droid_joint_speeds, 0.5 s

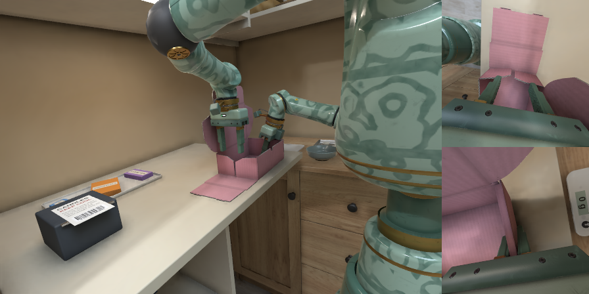R joints 12 -4 -3 97 146 103 -35, 470 -196 878, 35 4 -94, 11 -99 0, 9. L joints 79 15 -101 85 104 -89 11, 446 37 960, 0 0 -100, 100 4 0, 58. Torso joints 446. Base. Camera 2 574 1145, 65 -72 -25, -75 -65 -10

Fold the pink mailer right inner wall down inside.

[-0.01, -0.06, 0.00, 0.03, -0.20, 0.05, 0.26, 0.93, -0.07, 0.47, 0.16, 0.04, -0.03, 0.13, -0.63, 0.92, 0.002, 0.000, 0.000, 0.000]
